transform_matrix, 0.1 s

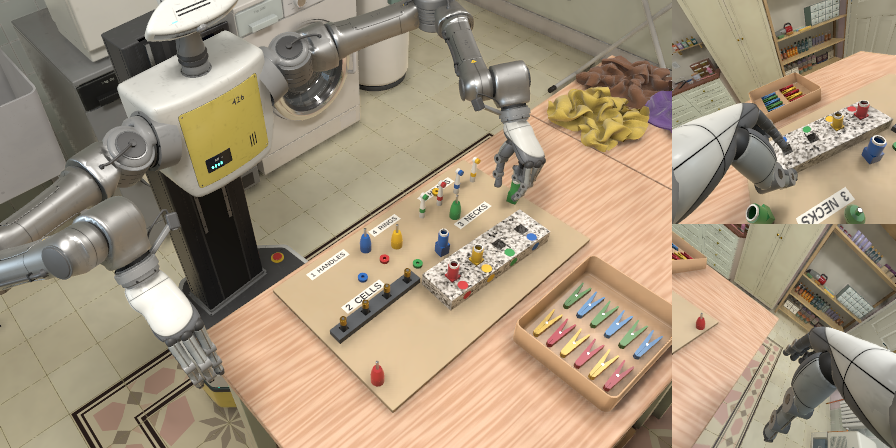R 567 -404 250, 0 0 -100, 100 -8 0, 104, tips 9 -10 133, 25 112 135, 7 113 135, -11 113 131. L 669 339 127, -5 -31 -95, -98 18 -1, 21, tips 14 -25 134, 16 -77 136, 7 -47 80, -11 -43 71. Base. Camera 1128 -572 1076, -51 45 -73, 70 71 -6
right matrix: 0.083 0.997 0.001 0.567 0.997 -0.083 0.003 -0.404 0.003 0.001 -1.000 0.250; gripper: 0.104; thumb: 0.009 -0.010 0.133; index: 0.025 0.112 0.135; middle: 0.007 0.113 0.135; ring: -0.011 0.113 0.131
left matrix: -0.174 -0.983 -0.049 0.669 -0.932 0.181 -0.315 0.339 0.318 -0.009 -0.948 0.127; gripper: 0.021; thumb: 0.014 -0.025 0.134; index: 0.016 -0.077 0.136; middle: 0.007 -0.047 0.080; ring: -0.011 -0.043 0.071
base: 0.000 0.000 0.000

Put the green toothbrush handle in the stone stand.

right matrix: 0.083 0.997 0.001 0.566 0.997 -0.083 0.004 -0.404 0.004 0.001 -1.000 0.250
left matrix: -0.104 -0.994 -0.015 0.661 -0.979 0.105 -0.176 0.376 0.176 -0.004 -0.984 0.126; thumb: 0.015 -0.026 0.134; index: 0.017 -0.077 0.135; middle: 0.007 -0.047 0.081; ring: -0.011 -0.044 0.071
base: 0.000 0.000 0.001
